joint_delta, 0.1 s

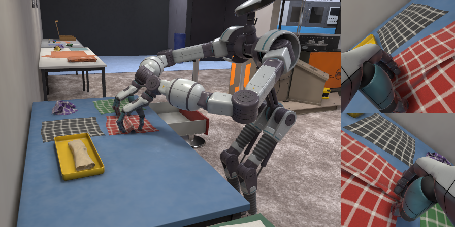R joints 96 41 -82 98 40 -71 68, 822 -140 870, 0 -2 -100, 100 -8 1, 26, tips 21 36 153, 30 82 154, 6 82 154. L joints 87 34 -68 94 37 -72 53, 839 84 871, 1 1 -100, -100 7 -1, 65, tips 21 -15 153, 30 -100 155, 6 -101 155. Torso joints 452. Base. Camera 1196 1431 1433, -37 -87 -33, -93 38 4

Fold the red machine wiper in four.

R499500500501499500501502t500498501i500499500m500499500 L500499500498500500499502t500501500i500501500m500499501 B500500500
